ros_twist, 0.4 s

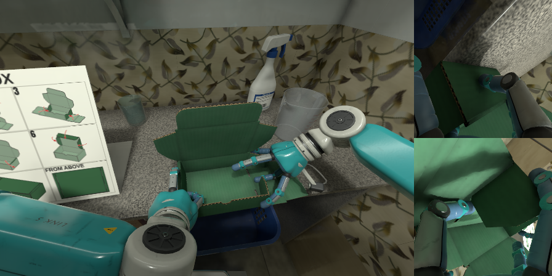R 371 -120 28, -9 70 -71, -8 70 71, 81, tips 0 -22 122, 71 0 121, 0 73 124, -62 0 124. L 317 67 32, 69 9 -72, -12 99 0, 11, tips 0 2 120, 96 0 108, 0 -23 119, -57 0 125. Base. Head 0 45. Camera 157 0 383, 71 0 -71, 0 -100 0

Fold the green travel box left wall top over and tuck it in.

right_twist: {linear: {x: 0.000, y: 0.000, z: 0.000}, angular: {x: 0.00, y: 0.00, z: 0.00}}
right_gripper: {position: 0.083}
right_thumb: {thumb_x: 0.000, thumb_y: -0.006, thumb_z: 0.004}
right_index: {index_x: 0.000, index_y: 0.000, index_z: 0.000}
right_middle: {middle_x: 0.000, middle_y: 0.000, middle_z: 0.000}
right_ring: {ring_x: 0.000, ring_y: 0.000, ring_z: 0.000}
left_twist: {linear: {x: 0.000, y: -0.001, z: 0.010}, angular: {x: 0.01, y: 0.00, z: 0.01}}
left_gripper: {position: 0.000}
left_thumb: {thumb_x: 0.000, thumb_y: -0.023, thumb_z: -0.019}
left_index: {index_x: -0.010, index_y: 0.000, index_z: 0.007}
left_middle: {middle_x: 0.000, middle_y: 0.054, middle_z: -0.025}
left_ring: {ring_x: -0.083, ring_y: 0.000, ring_z: -0.029}
cmd_vel: {linear: {x: 0.000, y: 0.000}, angular: {z: 0.000}}
head: {pan: 0.00, tilt: 0.00}
